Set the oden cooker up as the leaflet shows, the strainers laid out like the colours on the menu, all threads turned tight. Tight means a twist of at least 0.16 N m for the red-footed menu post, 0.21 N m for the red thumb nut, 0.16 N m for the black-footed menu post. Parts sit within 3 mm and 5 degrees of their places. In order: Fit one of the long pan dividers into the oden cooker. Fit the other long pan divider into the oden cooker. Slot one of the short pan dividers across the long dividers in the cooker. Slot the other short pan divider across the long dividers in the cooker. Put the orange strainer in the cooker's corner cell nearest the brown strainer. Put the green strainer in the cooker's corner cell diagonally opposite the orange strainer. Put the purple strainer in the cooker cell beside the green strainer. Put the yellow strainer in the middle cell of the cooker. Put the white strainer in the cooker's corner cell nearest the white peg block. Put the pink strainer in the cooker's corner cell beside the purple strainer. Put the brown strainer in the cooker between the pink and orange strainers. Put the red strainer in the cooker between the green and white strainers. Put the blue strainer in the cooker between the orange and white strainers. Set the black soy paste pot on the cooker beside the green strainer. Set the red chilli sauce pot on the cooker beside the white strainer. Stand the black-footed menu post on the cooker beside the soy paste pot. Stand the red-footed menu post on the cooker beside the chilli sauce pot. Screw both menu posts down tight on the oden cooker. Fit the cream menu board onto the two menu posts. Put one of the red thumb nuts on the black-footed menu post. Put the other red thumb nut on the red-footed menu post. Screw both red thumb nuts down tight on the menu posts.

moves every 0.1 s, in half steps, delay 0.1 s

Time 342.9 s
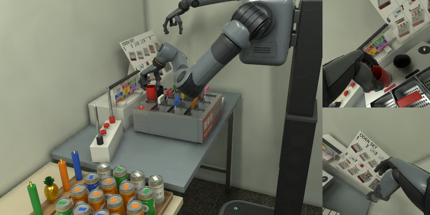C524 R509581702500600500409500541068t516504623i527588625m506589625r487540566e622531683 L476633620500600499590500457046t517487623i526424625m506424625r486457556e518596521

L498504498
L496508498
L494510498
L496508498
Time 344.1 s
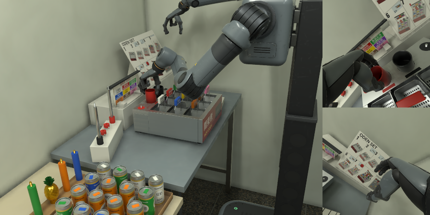C524 R509581702500600500409500541068t516504623i527588625m506589625r487540566e622531683 L475638619500600499590500457046t517487623i526424625m506424625r486457556e519597521

hold
L500510500t500486498
L500520498
L502516498
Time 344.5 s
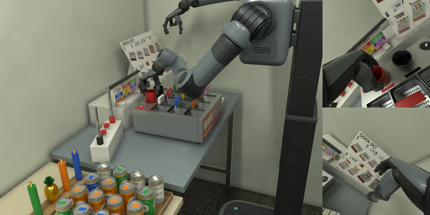C524 R509581702500600500409500541068t516504623i527588625m506589625r487540566e622531683 L475641619500600499590500457046t516487623i526424625m506424625r486457556e520597521

L502506500
hold
hold
Lt501489499i500505499m500505498
Lt500496500i500502500m500502500
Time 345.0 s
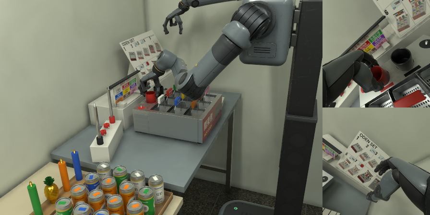C524 R509581702500600500409500541068t516504623i527588625m506589625r487540566e622531683 L475641619500600499590500457046t516487623i526424625m506423625r486457556e520598521

Lt500501500i500499500m500499500
Lt500501500i500499500m500499500
Lt500502500i500498500m500498500
Lt500502500i500498500m500498500
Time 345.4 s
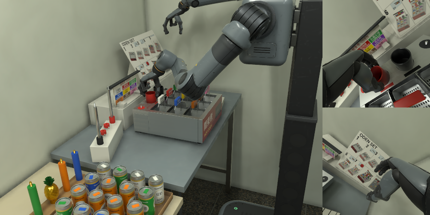C524 R509581702500600500409500541068t516504623i527588625m506589625r487540566e622531683 L475641619500600499590500457050t515489623i526423625m506422625r486457556e520598521

Lt500505500i501493500m500494500r500501502
Lt501508500i501489500m500490500r500501505
Lt501505500r500502506
Lr500502506
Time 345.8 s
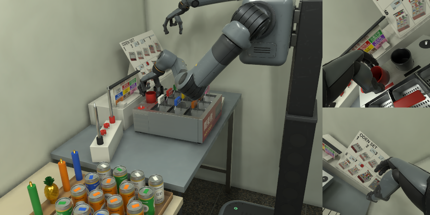C524 R509581702500600500409500541068t516504623i527588625m506589625r487540566e622531683 L475641619500600499590500457065t516495624i527414625m506414625r487458560e520598521

Lr500501505
hold
Lr500500502
hold
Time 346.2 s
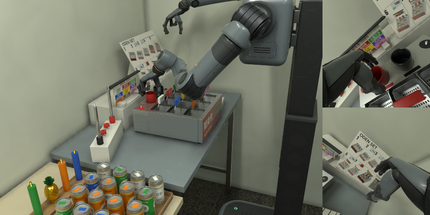C524 R509581702500600500409500541068t516504623i527588625m506589625r487540566e622531683 L475641619500600499590500457068t516496623i527411625m506411625r487460566e520598521

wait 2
L488478482t501494500i499505500m500506500
L474458458t501488500i499511500m500511500
L456454430t500488500i499512500m500512500
L441460408t500489500i499512500m500512500e482484426
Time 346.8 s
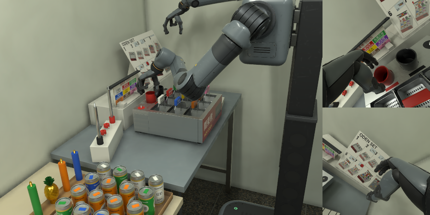C524 R509581702500600500409500541068t516504623i527588625m506589625r487540566e622531683 L472636613499600500590500457052t517488624i527419625m506419625r487460566e518597514

L433460398t500490500i499507500m500506500e482478420
L433462400t500492500i499505500m500506500e488478424
L435462400t500498500i500504500e492476428
L435462400t500502500i500501500m500501500e494472430
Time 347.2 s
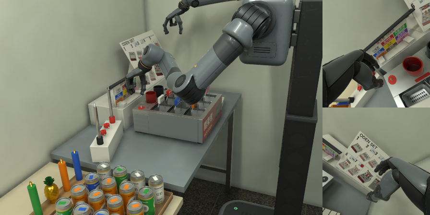C524 R509581702500600500409500541068t516504623i527588625m506589625r487540566e622531683 L457627591499600500590500457031t517477624i526429625m506429625r487460566e515592496

L435460400t500497499i500503499m500503499r500500499
L435460400t500498500i500501500m500501500r500500501
L433460398t500497500i500502500m500502500r500499500
L435462400t500493499i500504500m500504499r500499498
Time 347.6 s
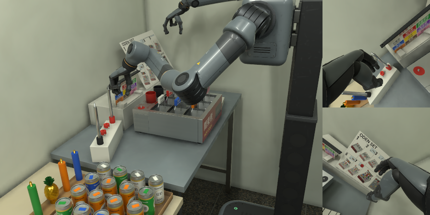C524 R509581702500600500409500541068t516504623i527588625m506589625r487540566e622531683 L443618570499600500590500457028t517476623i526431625m506431625r487460567e514585483

L435462400500498500500t500500501i500499500m500499500r500499500
L435462400t500502500i500498500m500498500r500501501
L441466408
L450472422500500500500
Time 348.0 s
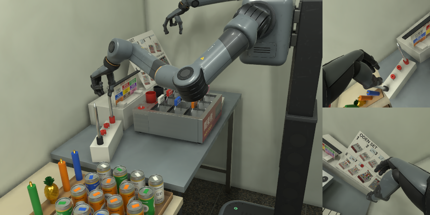C524 R509581702500600500409500541068t516504623i527589625m506589625r487540566e622531683 L429610548500600500590500457027t517475623i526431625m506431624r487460567e514577474

L470492452
L486510478
hold
L500504500
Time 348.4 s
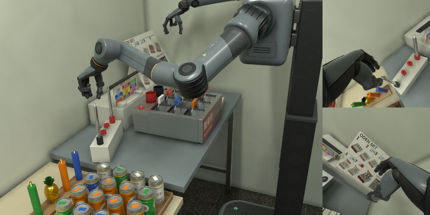C524 R509581702500600500409500541068t516504623i527588625m506589625r487540566e622531683 L423609538500600500590500457028t517476623i526431625m506431624r487460567e515576472

hold
hold
hold
L502520502
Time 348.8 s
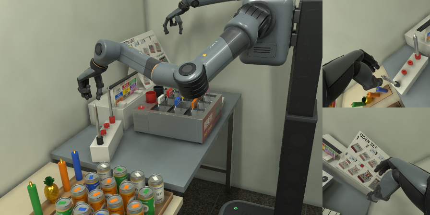C524 R509581702500600500409500541068t516504623i527588625m506589625r487540566e622531683 L423609539500600500590500457028t517476623i526431625m506431624r487460567e515576472

L502538504
L502546502
L502544500t500498500i500502500m500503500
L500542500t500496500i500505500m500505500
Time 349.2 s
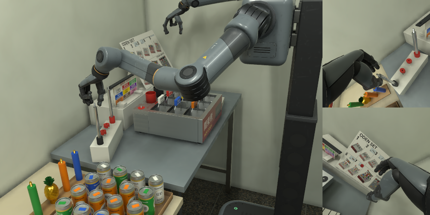C524 R509581702500600500409500541068t516504623i527589625m506589625r487540566e622531683 L423618539500600500590500457027t517475623i526431625m506431624r487460567e516579473

L500536500e504506502
L500520500t500496500i500505500m500505500
L500506498i500505500m500505500
Lt500497500i500505500m500505500
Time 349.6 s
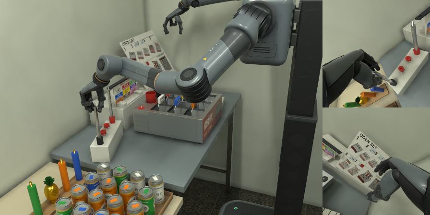C524 R509581702500600500409500541068t516504623i527588625m506589625r487540566e622531683 L423623539500600500590500457016t517471623i525438625m506438625r487460567e517580474

Lt500497500i500505500m500505500
Lt500497500i500505500m500505500
Lt500497500i500505500m500505500
Lt500496500i499506500m500505500
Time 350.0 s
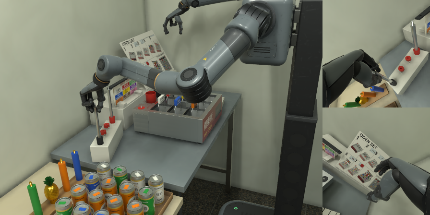C524 R509581702500600500409500541068t516504623i527589625m506589625r487540566e622531683 L423623539500600500590500457008t517468623i524443625m506444625r487460567e517580473

Lt500497499i500503499m500502499
Lt501487496i500506497m500505497r500499498
Lt503477491i499510495m500509494r500500497
Lt503475490i499512495m500511494r500500497
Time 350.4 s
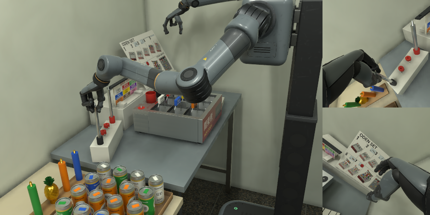C524 R509581702500600500409500541068t516504623i527589625m506589625r487540566e622531683 L423624539500600500590500457004t517466623i524445624m506445624r487460565e517580473

Li499513495m500512494r500500497
Lr500500497
Lr500500497
Lr500500497
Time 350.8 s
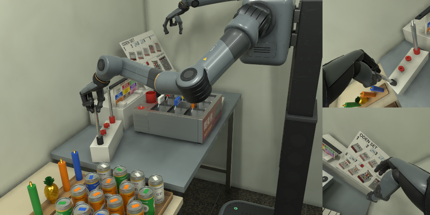C524 R509581702500600500409500541068t516504623i527588625m506589625r487540566e622531683 L423623539500600500590500457004t517466623i524445625m506445624r487460561e517580473

L500492500
L502462502r500499497
L502426506
L512398522500502500500
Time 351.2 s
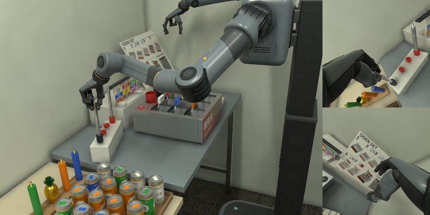C524 R509581702500600500409500541068t516504623i527588625m506589625r487540566e622531683 L423616539499600500590500457003t517465623i524445625m506445624r487459558e516578473

L524392542500504500500r500499499
L540414570500506500500
L553444592500508498500
L559472606500508498500
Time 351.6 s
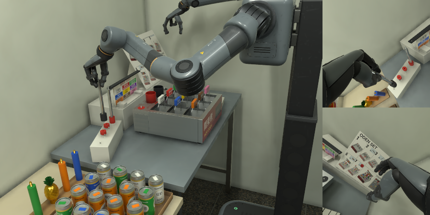C524 R509581702500600500409500541068t516504623i527589625m506589625r487540566e622531683 L432598553500600500589500454003t517465623i524445625m506445624r487458557e511574476

L561488612500508500500
L565498612500510500500
L565498612500510500500e478508558
L565498612500510500500
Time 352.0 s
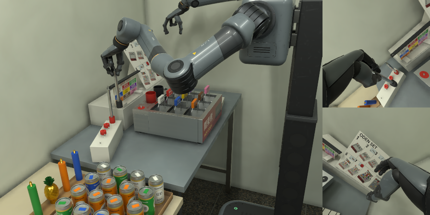C524 R509581702500600500409500541068t516504623i527588625m506589625r487540566e622531683 L445596578500600500585500448003t517465623i524445625m506445624r487458557e506577489

L563498610500510500500
L565500610500510500500
L565500610502510500500
L565498612502510500500
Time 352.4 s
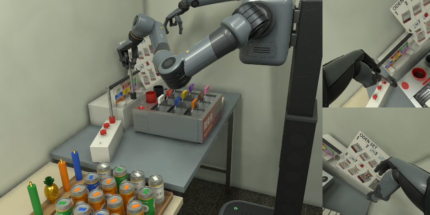C524 R509581702500600500409500541068t516504623i527588625m506589625r487540566e622531683 L459597602500600500581500442003t517465623i524445625m506445624r487458557e503579505

L563498612500508500500
L563498610500508500500e499488588
L565498610500510500500e503484588
L565498610502510500500e511482590
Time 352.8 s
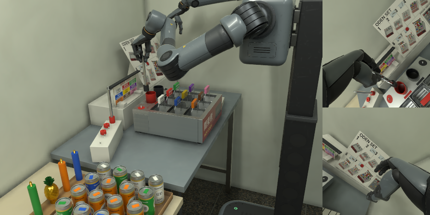C524 R509581702500600500409500541068t516504623i527588625m506589625r487540566e622531683 L473596627500600499577500436003t517465623i524445625m506445624r487458557e503577525

L563498610502510500500
L563498608502510502500e519470590
L563502604502508502500e516458586
L551518590502506500500e522466572
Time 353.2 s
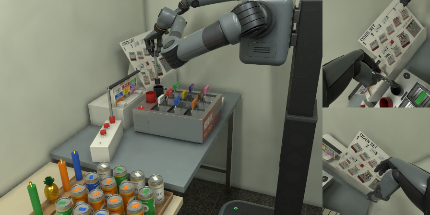C524 R509581702500600500409500541068t516504623i527588625m506589625r487540566e622531683 L487597651499600499572500431003t517465623i524445625m506445624r487458557e507570545

L538536568502506500500
L520538536
L506532510
L498518498
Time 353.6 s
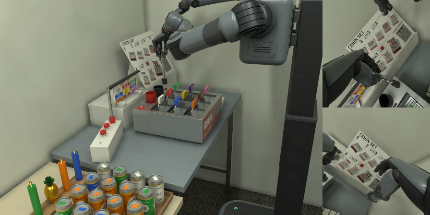C524 R509581703500600500409500541068t516504623i527588625m506589625r487540566e622531683 L493605661499600500570500429003t517465623i524445625m506445624r487458557e512569553

hold
hold
hold
hold
